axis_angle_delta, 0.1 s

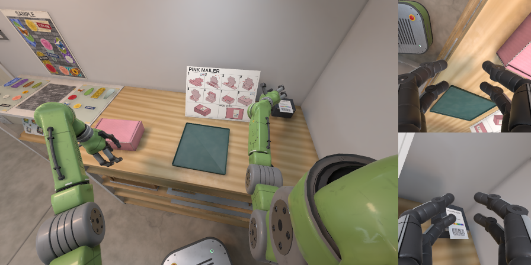R 640 -641 1037, 54 -83 -15, -57 -50 66, 28, tips 18 -22 146, 18 22 147, -18 22 147, -18 -22 147. L 552 190 984, 5 -24 -97, 100 5 4, 50, tips 18 33 147, 18 -33 146, -18 -33 146, -18 33 147. Base. Head -19 50. Camera 107 -26 1539, 61 -21 -77, -32 -95 0

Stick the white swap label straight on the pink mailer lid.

right position: -1.4 -4.9 -2.2; rotation: -0.67 0.59 0.46 20.7; gripper: 2.7; index: 0.0 0.0 0.0; middle: 0.0 0.0 0.0; ring: 0.0 0.0 0.0
left position: 0.0 0.0 0.0; gripper: 5.0; thumb: 0.0 0.0 0.0; index: 0.0 0.0 0.0; middle: 0.0 0.0 0.0; ring: 0.0 0.0 0.0
base: 0.0 0.0 0.0
head: 0.1 0.0
